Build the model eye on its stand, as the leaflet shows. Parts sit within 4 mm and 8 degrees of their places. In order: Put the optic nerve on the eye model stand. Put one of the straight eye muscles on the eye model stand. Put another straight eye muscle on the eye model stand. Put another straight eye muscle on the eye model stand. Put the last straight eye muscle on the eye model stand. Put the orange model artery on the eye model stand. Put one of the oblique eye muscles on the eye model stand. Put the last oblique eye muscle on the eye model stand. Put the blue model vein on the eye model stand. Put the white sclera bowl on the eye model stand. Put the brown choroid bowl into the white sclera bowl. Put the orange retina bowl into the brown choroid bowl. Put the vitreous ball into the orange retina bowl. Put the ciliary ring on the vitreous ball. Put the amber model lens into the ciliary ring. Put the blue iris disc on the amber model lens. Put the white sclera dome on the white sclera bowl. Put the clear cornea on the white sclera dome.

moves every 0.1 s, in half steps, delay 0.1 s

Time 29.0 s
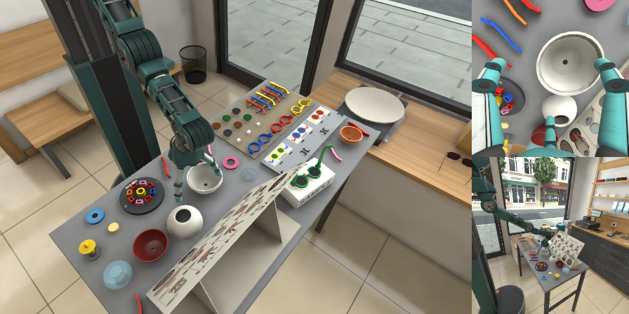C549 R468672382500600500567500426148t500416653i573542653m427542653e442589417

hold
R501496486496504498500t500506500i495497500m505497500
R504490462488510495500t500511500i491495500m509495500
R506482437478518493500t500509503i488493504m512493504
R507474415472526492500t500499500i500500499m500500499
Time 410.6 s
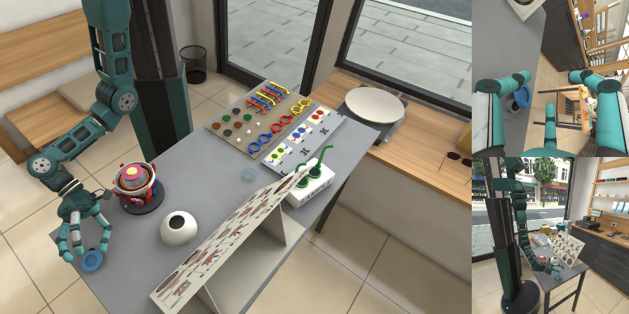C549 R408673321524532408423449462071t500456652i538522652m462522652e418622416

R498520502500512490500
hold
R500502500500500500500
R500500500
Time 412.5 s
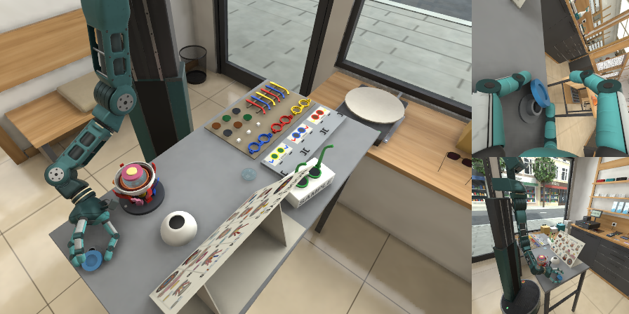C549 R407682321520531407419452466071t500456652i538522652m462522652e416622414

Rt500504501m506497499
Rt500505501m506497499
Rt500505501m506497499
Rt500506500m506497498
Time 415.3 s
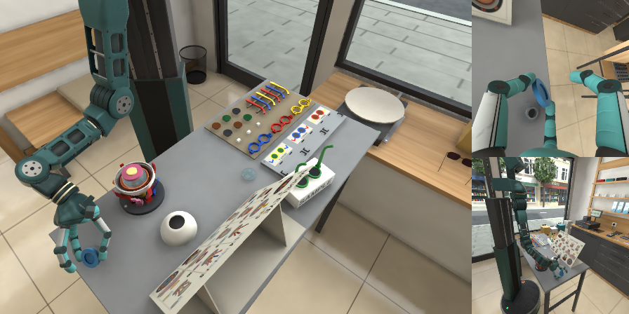C549 R411672317519576438405498468062t500464655i538522652m467519652e415620406

R516492489551516487500
R520492492551516491500
R525492495552516494500
R533498500552518496500
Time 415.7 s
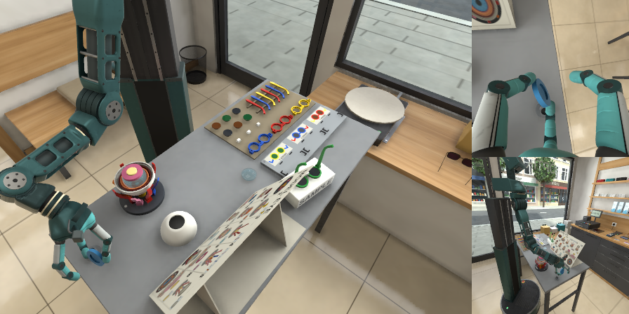C549 R416671316518593469402513482062t500464655i538522652m468519652e413615393

R538504503551520499500
R545510509551522501500
R549514511548524503500
R548516513544522502500
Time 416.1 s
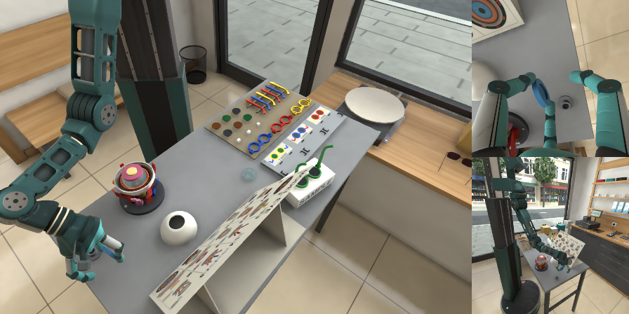C549 R426674319515599502401515504062t500464655i538522652m468519652e415610383

R542518514538518503500
R530524512526512503500
R517528507514508501500
R507520503506504499500
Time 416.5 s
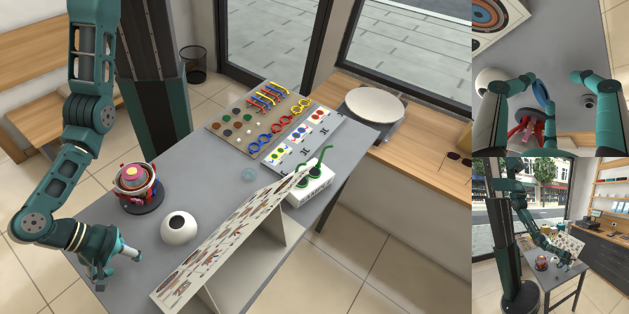C549 R432679321514597518402512514062t500464655i538522652m468519652e417606376

hold
hold
hold
R500506500
R500514500
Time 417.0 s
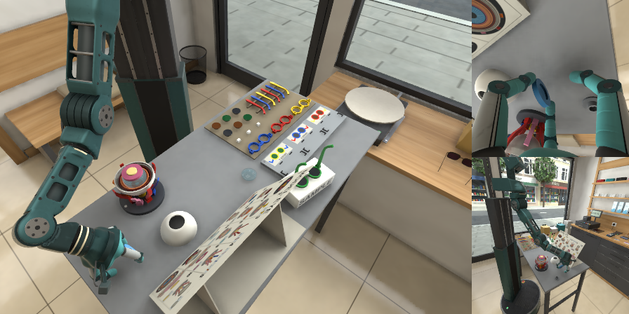C549 R432680321514597518402512515062t500464655i538522652m468519652e417605375

R500514500
R500512500
R500510498
R500506500
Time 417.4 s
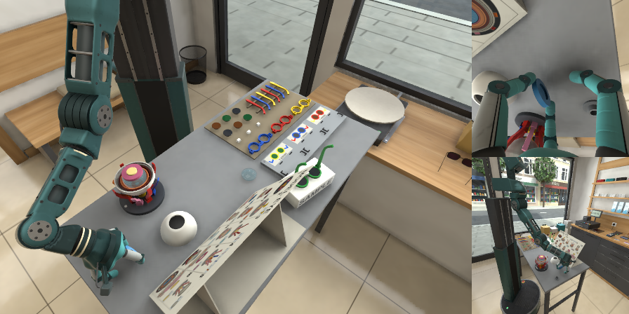C549 R432683321514597518402512515062t500464655i538522652m468519652e417604374

R500502500
hold
hold
Rt500494500m495503501
Rt500492500m494503501
